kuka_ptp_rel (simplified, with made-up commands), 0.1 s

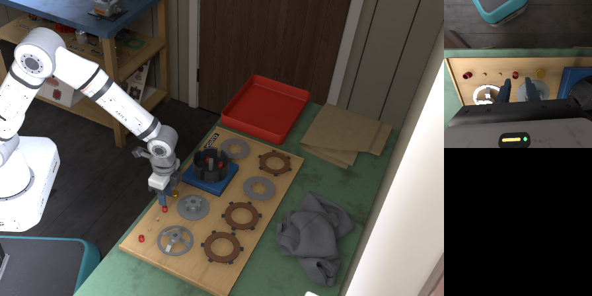R joints 9 27 107 0 46 12, 563 -79 69, 1 0 -100, 37 93 0, 30. Torso joints 392. Base. Camera 683 -1056 1188, 3 73 -68, 100 1 5

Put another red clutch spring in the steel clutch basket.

PTP_REL {A1 0.18, A2 0.64, A3 0.45, A4 -0.02, A5 -1.11, A6 -0.17}
